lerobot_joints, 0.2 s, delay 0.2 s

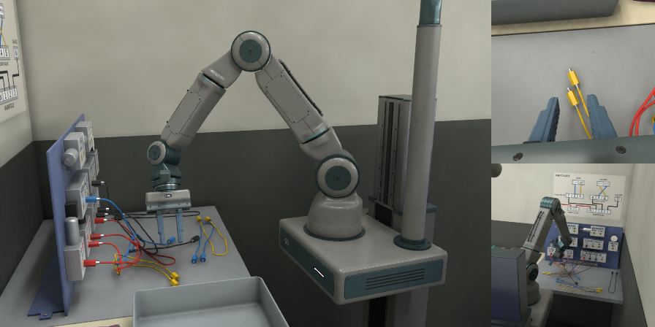R joints 24 30 4 115 35 50 -133, 493 -51 103, 3 49 -87, 100 -7 0, 33. Torso joints 520. Base. Camera 648 1034 555, -30 -92 -23, -95 31 -1
{"j1.pos": 24.3, "j2.pos": 29.8, "j3.pos": 4.4, "j4.pos": 115.0, "j5.pos": 34.9, "j6.pos": 49.9, "j7.pos": -132.5, "grip.pos": 30, "t1.pos": 520.0, "forward.pos": 0.0, "left.pos": 0.0, "turn_left.pos": 0.0}

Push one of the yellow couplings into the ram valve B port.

{"j1.pos": 22.7, "j2.pos": 36.8, "j3.pos": 8.3, "j4.pos": 117.5, "j5.pos": 39.6, "j6.pos": 39.4, "j7.pos": -135.6, "grip.pos": 30, "t1.pos": 520.0, "forward.pos": 0.0, "left.pos": 0.0, "turn_left.pos": 0.0}
